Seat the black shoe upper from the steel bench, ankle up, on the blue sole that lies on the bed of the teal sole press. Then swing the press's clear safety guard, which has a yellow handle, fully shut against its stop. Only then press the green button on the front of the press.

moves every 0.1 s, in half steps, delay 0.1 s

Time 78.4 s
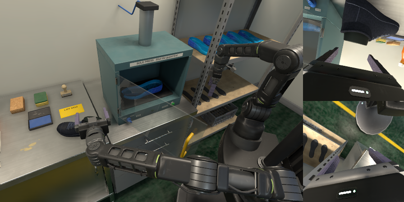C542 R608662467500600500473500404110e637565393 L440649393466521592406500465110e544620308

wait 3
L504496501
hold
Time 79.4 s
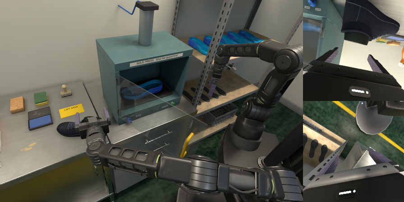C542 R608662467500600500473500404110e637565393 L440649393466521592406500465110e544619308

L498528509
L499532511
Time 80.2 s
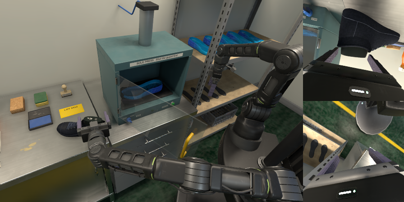C542 R608662467500600500473500404110e637565393 L439659396466521592406500465110e542627310

L502498499500500500460
L502498499500500500460
L502498499500500500460
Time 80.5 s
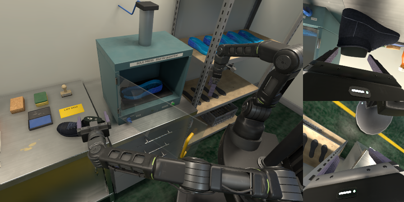C542 R608662467500600500473500404110e637565393 L439659396466521592406500465110e542627311

L504498499500500500460
L504498499500500500460
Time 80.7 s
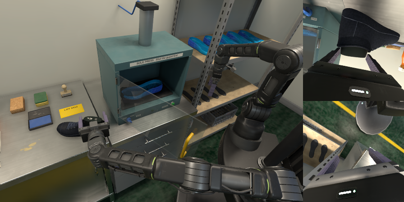C542 R608662467500600500473500404110e637565393 L439659396466521592406500465093e542627311

L502496499500500500460
L502498499500500500460
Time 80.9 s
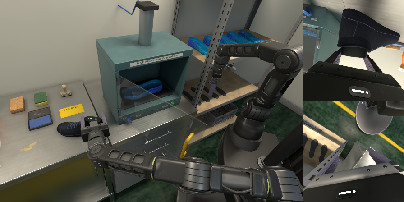C542 R608662467500600500473500404110e637565393 L439659396465521592406500465076e542627310

L504498501500500500490
L504494501500500500490
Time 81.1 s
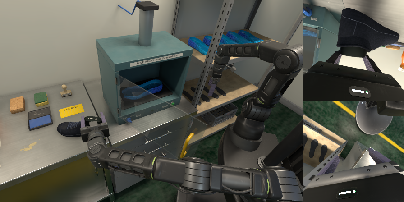C542 R608662467500600500473500404110e637565393 L439659396465521592406500465076e542627311

L502486501500502500490
L504468499
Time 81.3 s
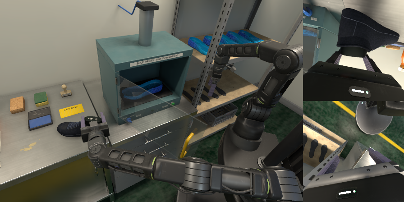C542 R608662467500600500473500404110e637565393 L439659396465521591406500465076e542626310

L506446498501498502500
L505446497
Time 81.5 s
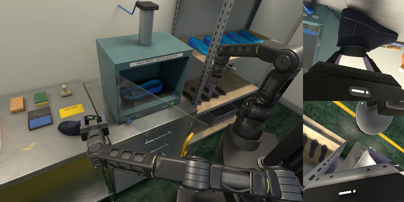C542 R608662467500600500473500404110e637565393 L439656396466522592406502465075e543626311

L506468498502500506500
hold
